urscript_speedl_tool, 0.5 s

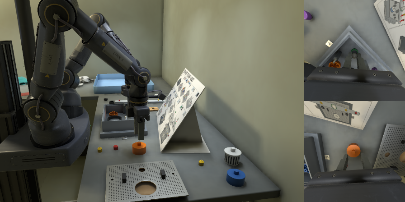R -45 373 766, 0 100 0, 34 0 -94, 40. L -99 389 1090, 0 100 0, 76 0 -65, 15. Base. Camera 451, 0 30 95, 100 -1 0

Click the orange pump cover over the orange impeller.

speedl(in_tool([0.001, -0.003, 0.023, 0.00, 0.00, 0.00]), a=5) # right
rq_move(162) # right
speedl(in_tool([0.002, -0.002, 0.006, 0.00, 0.00, 0.00]), a=5) # left
rq_move(255) # left
set_base([0.000, 0.000, 0.000])
